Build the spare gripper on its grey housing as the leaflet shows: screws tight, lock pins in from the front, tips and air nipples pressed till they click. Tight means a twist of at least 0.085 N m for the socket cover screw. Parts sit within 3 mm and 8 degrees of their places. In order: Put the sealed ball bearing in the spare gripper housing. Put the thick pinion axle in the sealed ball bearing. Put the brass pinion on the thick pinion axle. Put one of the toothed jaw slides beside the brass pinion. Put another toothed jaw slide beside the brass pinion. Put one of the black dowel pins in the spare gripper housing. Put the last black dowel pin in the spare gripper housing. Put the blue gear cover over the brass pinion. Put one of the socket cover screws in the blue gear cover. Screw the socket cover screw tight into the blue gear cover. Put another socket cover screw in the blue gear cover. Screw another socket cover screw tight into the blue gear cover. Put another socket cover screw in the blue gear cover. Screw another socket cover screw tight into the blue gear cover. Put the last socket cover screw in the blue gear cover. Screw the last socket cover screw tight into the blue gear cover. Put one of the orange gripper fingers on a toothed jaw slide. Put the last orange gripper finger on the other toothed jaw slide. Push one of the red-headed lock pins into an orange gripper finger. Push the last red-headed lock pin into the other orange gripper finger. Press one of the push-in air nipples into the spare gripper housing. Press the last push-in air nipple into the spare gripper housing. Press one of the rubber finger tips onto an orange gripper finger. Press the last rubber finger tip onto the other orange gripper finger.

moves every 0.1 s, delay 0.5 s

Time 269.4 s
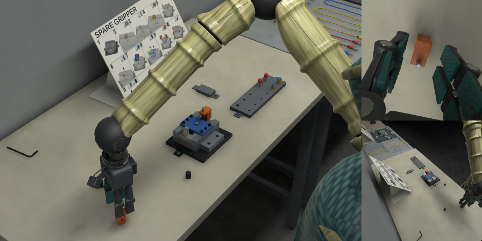C539 R464773501500600501451500587044e553647541

R500507500e498506503
Re500501501
hold
R500499499500500500460
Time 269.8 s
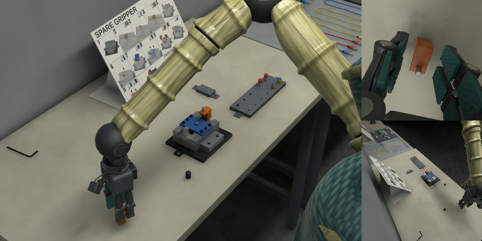C539 R464778501500600501451500587044e551649541

R500500499500500500460
R500500500500500500460
R500500500500500500470
hold
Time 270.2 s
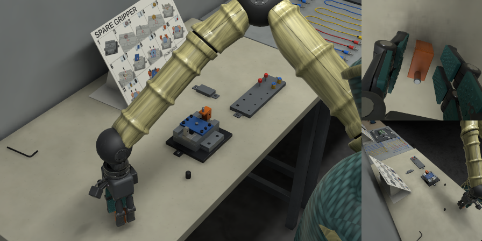C539 R464782501500600501451500587044e550651542

hold
hold
hold
R500495500
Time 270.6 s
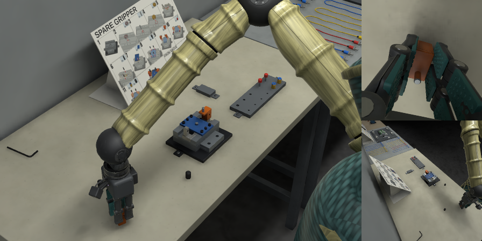C539 R464782501500600501451500587021e550651541

R501489501
R505484506500499500500
R510482515500497500500
R518482531500495500500e531495522
R527485545500493500500e542498530
R531486551499493500500e547499531
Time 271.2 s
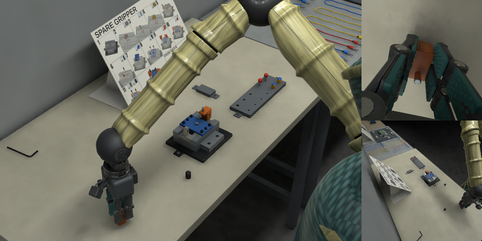C539 R464781501500600501451500587021e550651541

R532486552500493499500e548500529
R531485551501492499500e548501526
R530486551500492499500e548502523
R531486552500492499500e548503521
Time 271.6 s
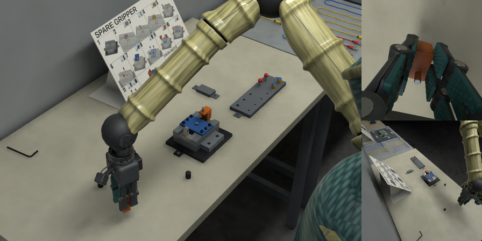C539 R468774508500600501447499585021e559647546

R531485552501492500500e548504519
R531485551501492500500e547506516
R531486551501492499500e545507514
R529487548500493499500e540508512
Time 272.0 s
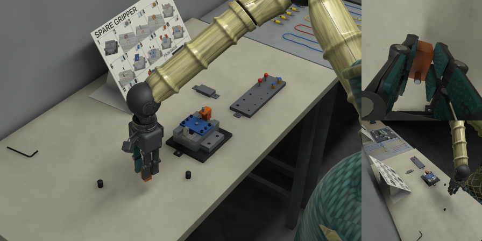C539 R482767531500600500437500578021e580647560

R525489543500494499500e535507509
R519495532501495500500e524507506
R511500519501497500500e513505504
R504502509
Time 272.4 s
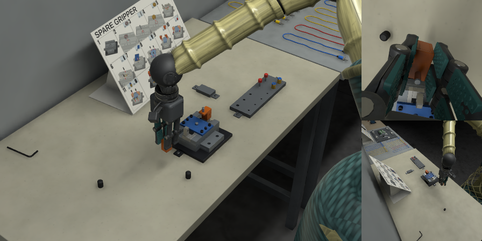C539 R496761554500600500428500570021e602649569

R501503503
R500502500
hold
hold
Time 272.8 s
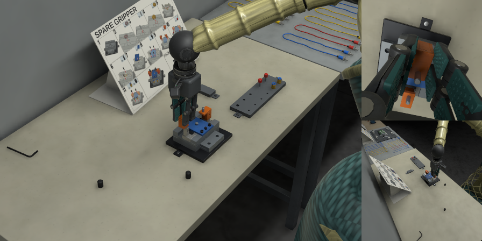C539 R507757573500600500422500562021e618653574

R500505499
R500511500
R500511500
R500509500
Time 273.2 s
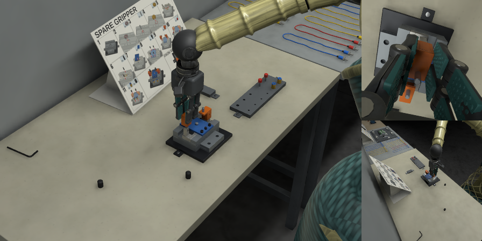C539 R509758576500600500421500562021e619654574

R500510499
R500511499
R499512499
R499512499e496507503
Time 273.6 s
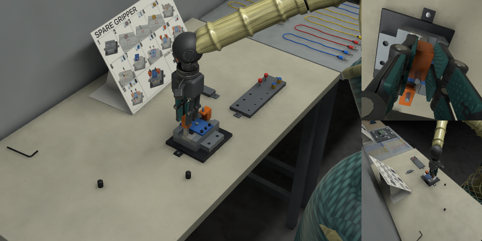C539 R509761576500600500421500562021e618655575

R500507499
hold
hold
hold
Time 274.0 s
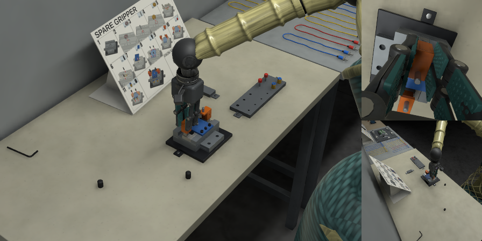C539 R509765576500600500421500562021e617656575

R499500500500500500510
hold
hold
hold
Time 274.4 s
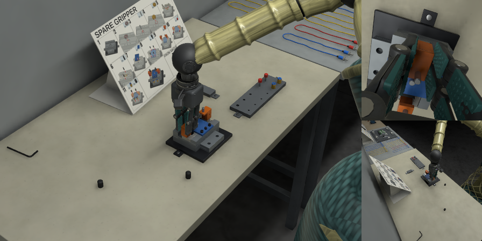C539 R508769576500600500421500562021e616658576

hold
hold
R500495499
R500489499
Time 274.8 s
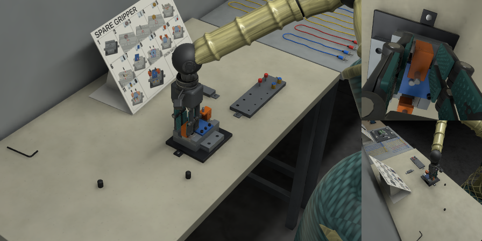C539 R508769576500600500421500562032e616658576

R500481499
R502475501500500499496
R509471511501503499500e516493497
R517472522501507499500
R527486534501510498500
R534503542501512497500e524505503
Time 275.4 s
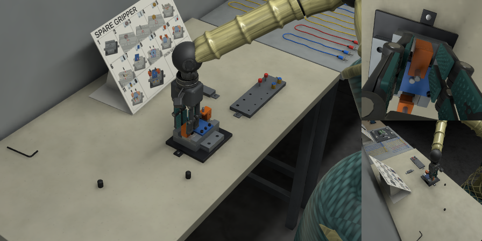C539 R508767576500600500421500562032e617657576

R535510545501513497500e523510505
R537511546502514496500e522510504
R537510545502514496500e520509503
R536509544502514497500e518508502
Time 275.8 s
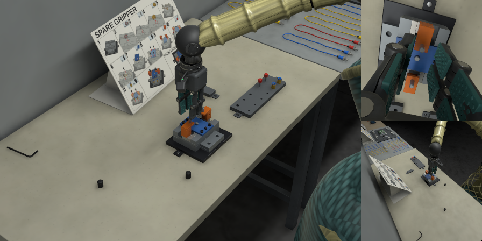C539 R512755581501600501425500566028e624653574

R536509546502514497500e516508502
R536509546502513497500e514509503
R536510545503513497500e512509503
R536509544503514496500e509510503
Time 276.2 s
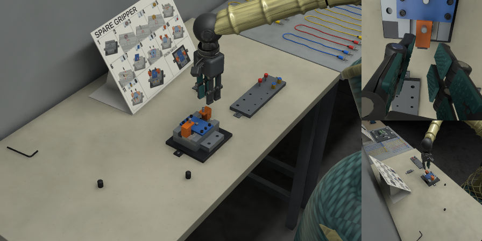C539 R526757598504600502437502577028e634657576

R536509544502514496500
R535509544502513497500
R532512540502512497500e502511504
R526514533502510498500e500512505
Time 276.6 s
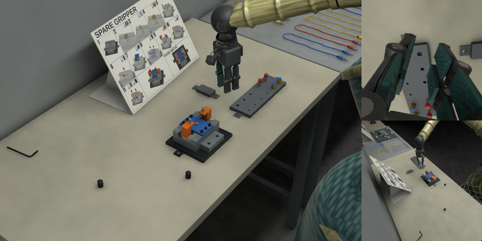C539 R542761618509600502455502589028e642661577

R516515521502506498500e498510504
R507514509502503499500e496506503
R501510501e497503502
R499505499
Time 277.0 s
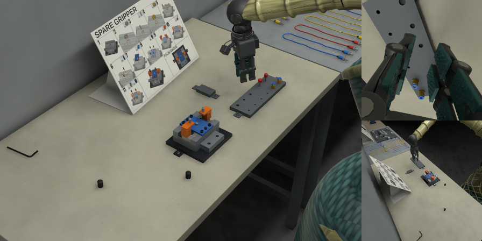C539 R558765638514599502475502597028e645666579

hold
hold
hold
hold
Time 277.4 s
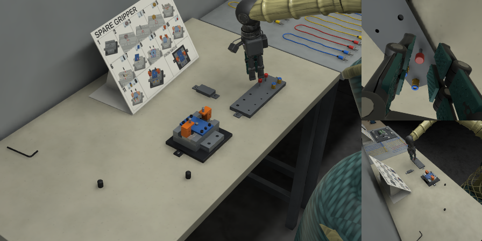C539 R568773651517599502488501599028e645670581

hold
hold
hold
R499499499
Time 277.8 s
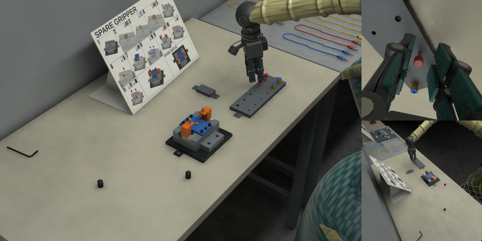C539 R568774651517599502488500599028e645671581

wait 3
R500504499
R500509499
R500511499
R500510500
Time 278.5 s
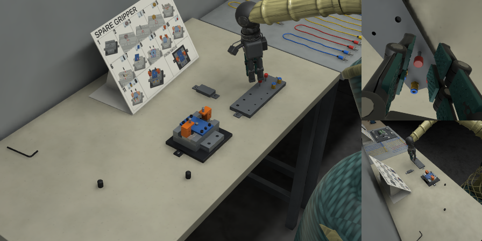C539 R568774651517599502488500599028e645671581

R500505499
R500501499
hold
R500499499500500500472
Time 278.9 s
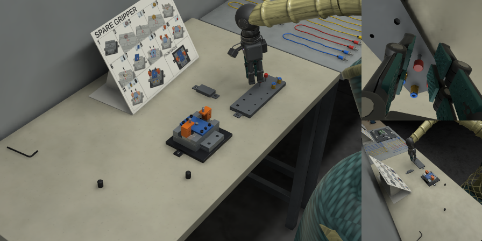C539 R568777651517598502488500599028e644671581

hold
hold
hold
hold
hold
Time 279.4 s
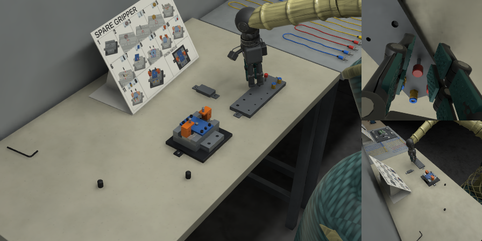C539 R568779651517599502488500599027e643672582

R499500499e495496499
Re486485496
Re479478494
Re475476493
Re474477492
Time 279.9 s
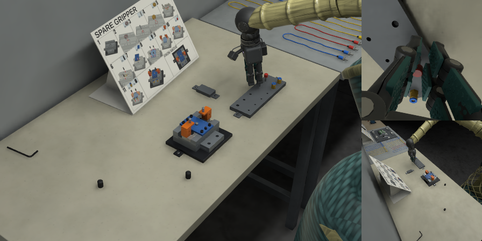C539 R568779651517599502488500599012e643672582

Re473479492
R501500500e472480491
Re470482491
R500500500500500499500e469483490
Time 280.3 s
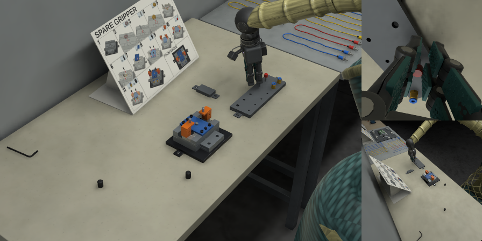C539 R568779651517599502488500599012e638667580

Re469485490
Re469486489
Re469488489
Re468490489
